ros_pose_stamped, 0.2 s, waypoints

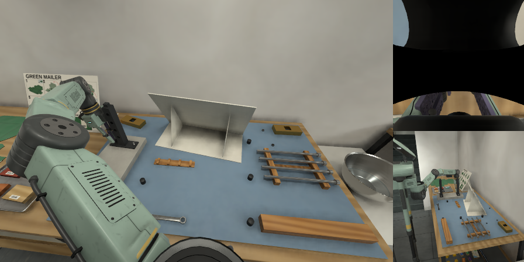R 730 410 77, -3 -20 -98, -99 14 0, 17. Base. Camera 240 3 557, 75 3 -66, 3 -100 0
pose: {position: {x: 0.7305, y: 0.4095, z: 0.0771}, orientation: {x: 0.654, y: -0.750, z: 0.064, w: 0.076}}
gripper: {position: 0.0171}
base: {forward: 0.0000, left: 0.0000, turn_left: 0.000}

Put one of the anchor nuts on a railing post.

pose: {position: {x: 0.7304, y: 0.4104, z: 0.0759}, orientation: {x: 0.653, y: -0.750, z: 0.065, w: 0.076}}
gripper: {position: 0.0269}
base: {forward: -0.0001, left: 0.0001, turn_left: 0.000}
